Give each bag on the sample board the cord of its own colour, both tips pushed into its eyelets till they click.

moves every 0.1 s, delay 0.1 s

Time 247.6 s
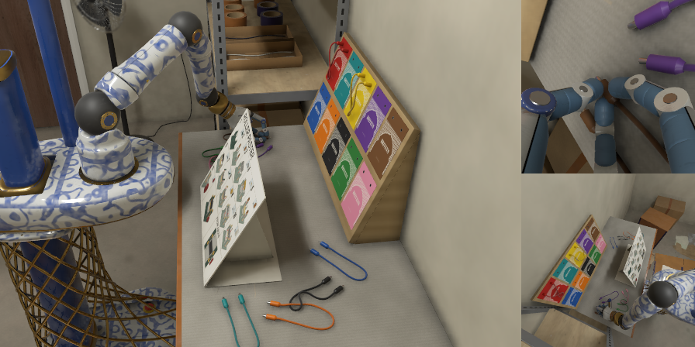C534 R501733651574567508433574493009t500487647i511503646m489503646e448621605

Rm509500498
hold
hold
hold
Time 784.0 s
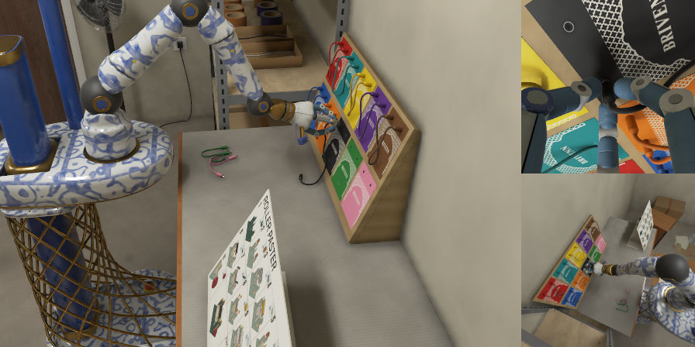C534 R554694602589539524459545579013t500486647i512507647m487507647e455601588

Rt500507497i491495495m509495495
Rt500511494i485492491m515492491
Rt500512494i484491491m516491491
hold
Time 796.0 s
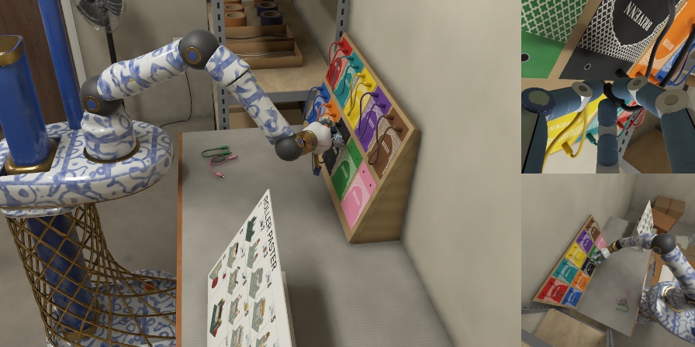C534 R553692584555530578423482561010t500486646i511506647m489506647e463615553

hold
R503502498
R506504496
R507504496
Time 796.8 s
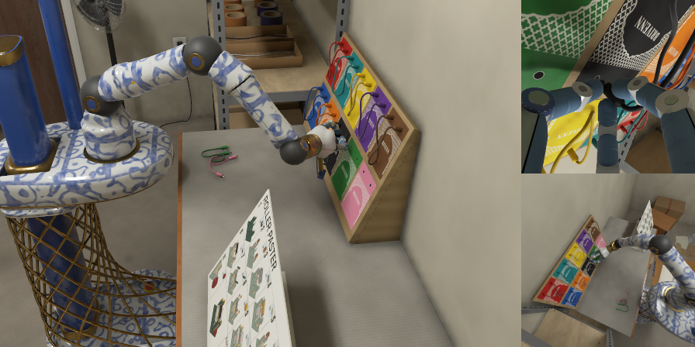C534 R556694583555530578423482561010t500486646i511506647m489506647e465619553

R502499500
R504500501
R504500502
R503500502
R502500502
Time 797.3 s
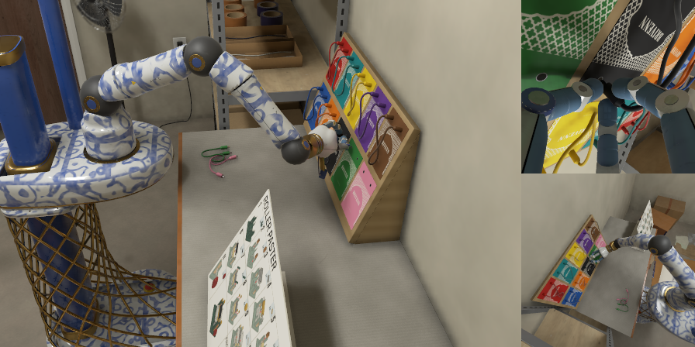C534 R557694583555530578423482561010t500486646i511506647m489506647e465620553

R502500502
R502500502
R502500501
Ri495499498m505498498
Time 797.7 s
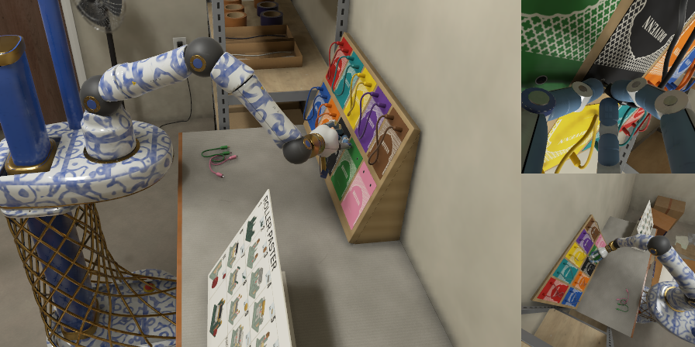C534 R558694584555530578423482561007t500486646i508506646m492506646e466620553

hold
hold
Ri496499499
hold
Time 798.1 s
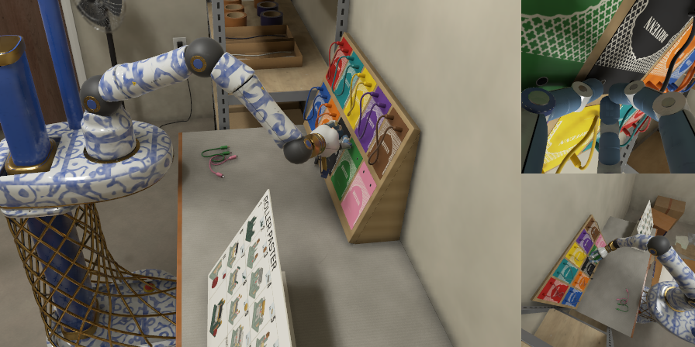C534 R558694584555530578423482561004t500486646i506506645m494505645e466621554

hold
hold
hold
hold
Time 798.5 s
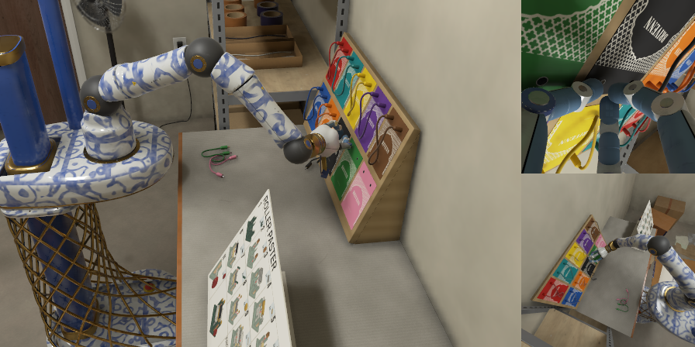C534 R558694584555530578423482561004t500486646i506505646m493505645e466621554

hold
hold
hold
hold
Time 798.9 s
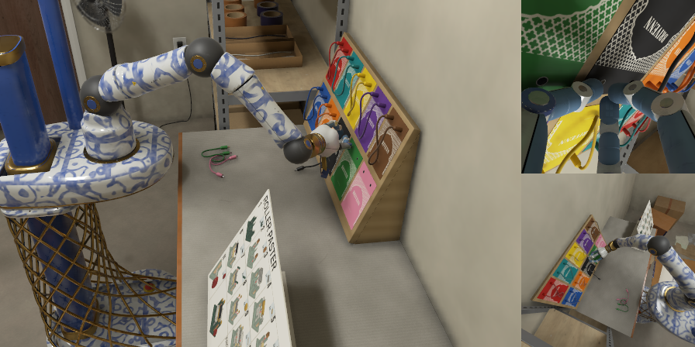C534 R558694584555530578423482561004t500486646i506505646m493505645e466621554

hold
hold
hold
hold
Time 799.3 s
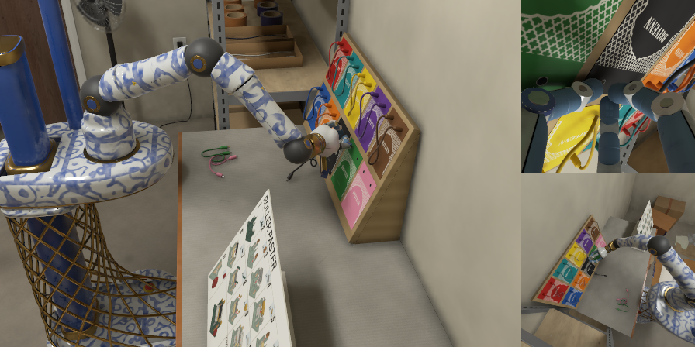C534 R558694584555530578423482561004t500486646i506505646m493505645e466621554

hold
hold
hold
hold
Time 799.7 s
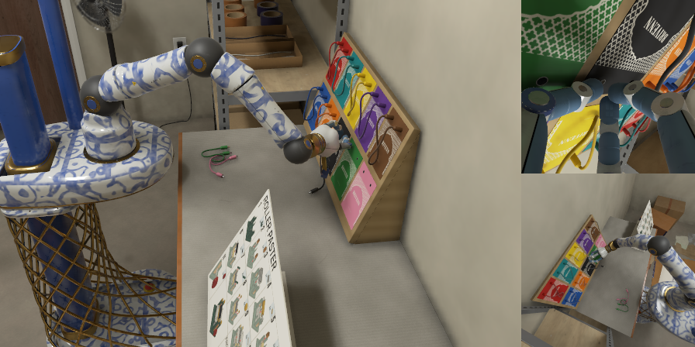C534 R558694584555530578423482561004t500486646i506505646m493505645e466621554

hold
hold
hold
hold
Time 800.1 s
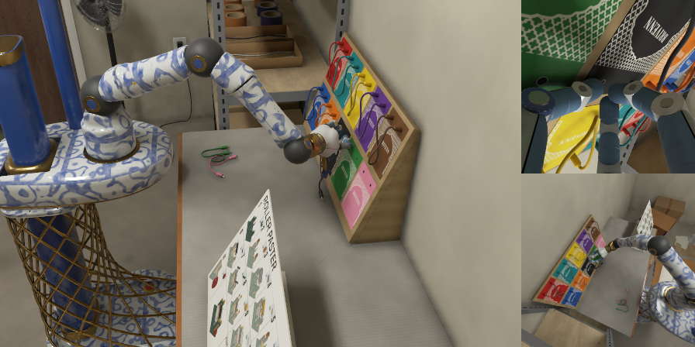C534 R558694584555530578423482561004t500486646i506505646m493505645e466621554

hold
hold
hold
hold
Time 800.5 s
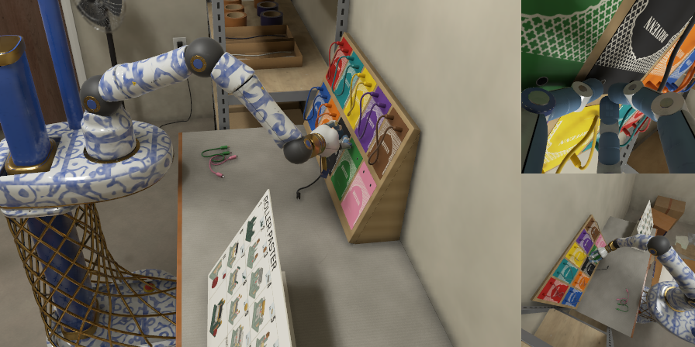C534 R558694584555530578423482561004t500486646i506505646m493505645e466621554

hold
hold
hold
hold
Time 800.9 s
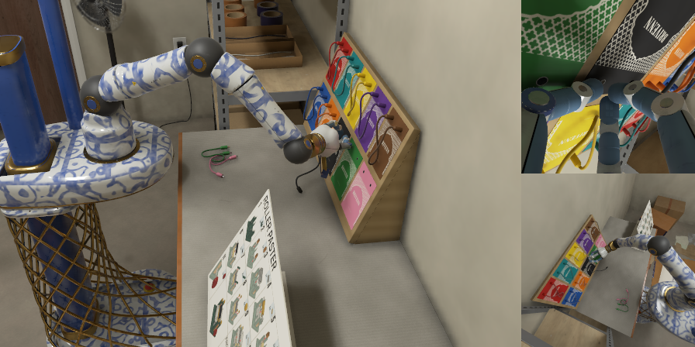C534 R558694584555530578423482561004t500486646i506505646m493505645e466621554

hold
hold
hold
hold
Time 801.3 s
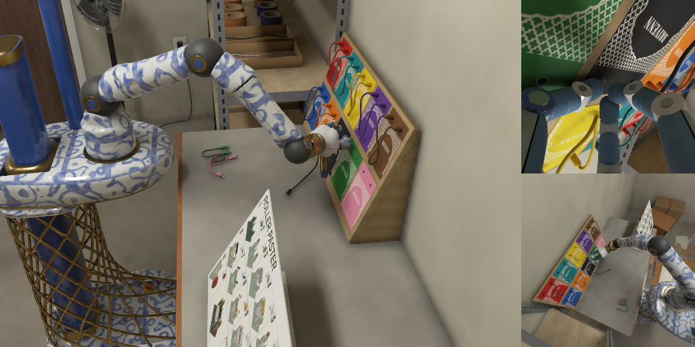C534 R558694584555530578423482561004t500486646i506505646m493505645e466621554

hold
hold
hold
hold
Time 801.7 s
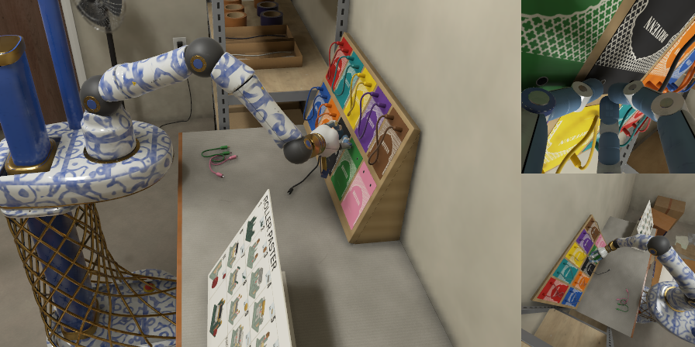C534 R558694584555530578423482561004t500486646i506505646m493505645e466621554

hold
hold
hold
hold
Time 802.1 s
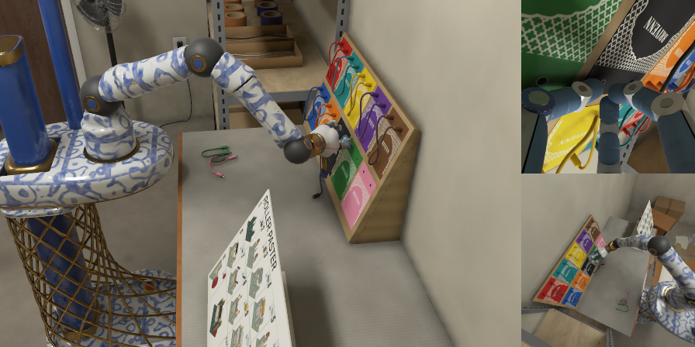C534 R558694584555530578423482561004t500486646i506505646m493505645e466621554

hold
hold
hold
hold
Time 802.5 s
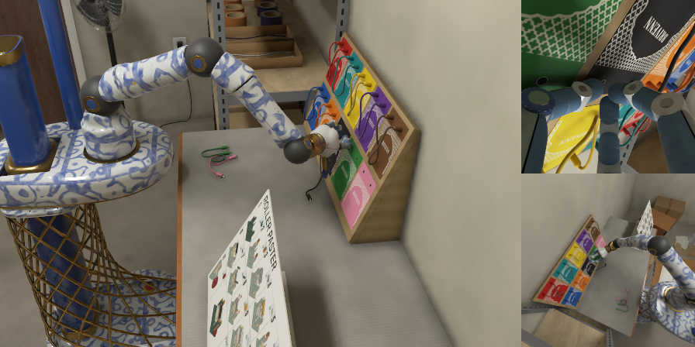C534 R558694584555530578423482561004t500486646i506505646m493505645e466621554

hold
hold
hold
hold
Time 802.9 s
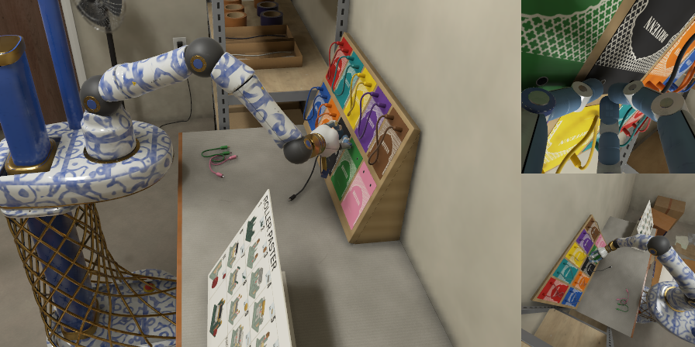C534 R558694584555530578423482561004t500486646i506505646m493505645e466621554

hold
hold
hold
hold
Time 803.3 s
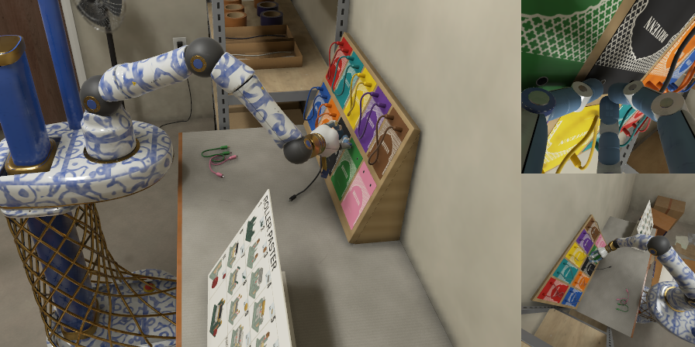C534 R558694584555530578423482561004t500486646i506505646m493505645e466621554

hold
hold
hold
hold
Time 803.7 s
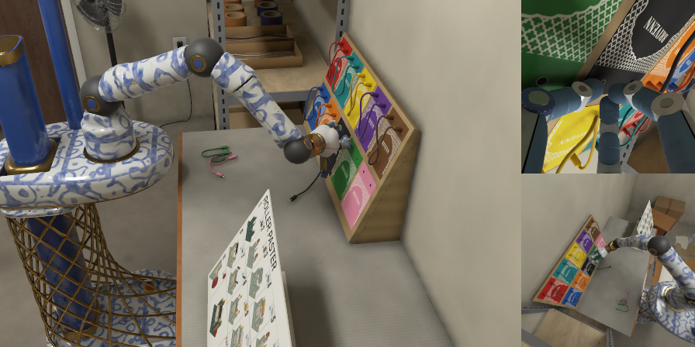C534 R558694584555530578423482561004t500486646i506505646m493505645e466621554

hold
hold
hold
hold
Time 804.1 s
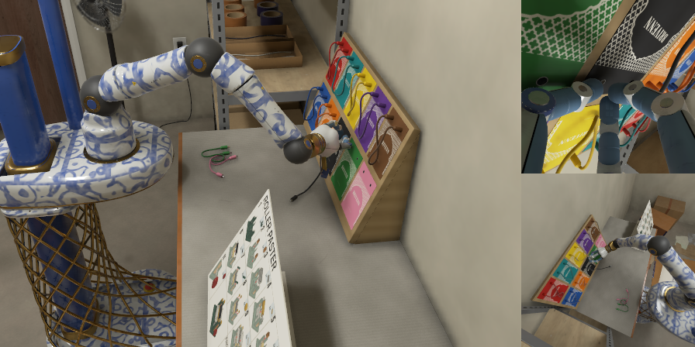C534 R558694584555530578423482561004t500486646i506505646m493505645e466621554

hold
hold
hold
hold
